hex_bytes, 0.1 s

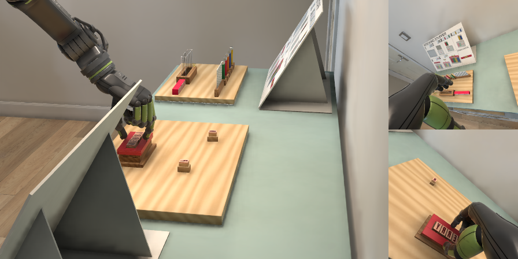R -124 459 1265, 2 100 0, 99 -2 -15, 19, tips 15 23 124, 15 70 126, 6 43 74, -10 40 66, -22 39 59. L -179 218 1638, 0 100 0, -93 0 -36, 96, tips 15 12 123, 21 -106 124, 4 -106 125, -13 -107 122, -28 -104 102. Base. Camera 530, 0 34 94, 100 0 0

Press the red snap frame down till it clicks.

800800800800800800D58800800800800800800800800800800800800800800800800800800800800800000800800800800800800800800800800800800800800800800800800
